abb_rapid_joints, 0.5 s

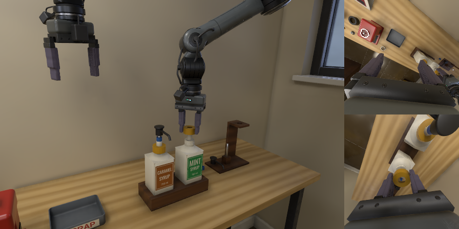R joints 76 -1 -119 81 -60 -9 -154, 388 33 231, 0 0 -100, 54 84 0, 43. L joints -38 110 20 133 -63 -3 -1, 326 369 429, 3 0 -100, 59 -81 2, 94. Torso joints 713. Base. Camera -289 283 485, 93 -26 -27, -26 -97 2
T_ROB_R: MoveAbsJ [76.5,-1.3,-118.8,81.1,-59.8,-9.0,-153.7], vmax, fine, tool0;
T_ROB_R: g_MoveTo 42.6;
T_ROB_L: MoveAbsJ [-38.4,110.3,20.3,133.1,-63.4,-2.9,-0.7], vmax, fine, tool0;
T_ROB_L: g_MoveTo 94.0;
Set_torso [712.7];
Set_base [0.0,0.0,0.0];

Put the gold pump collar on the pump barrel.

T_ROB_R: MoveAbsJ [75.2,-1.5,-119.8,79.8,-58.6,-9.5,-154.5], vmax, fine, tool0;
T_ROB_R: g_MoveTo 37.4;
Set_base [-0.1,0.1,0.0];
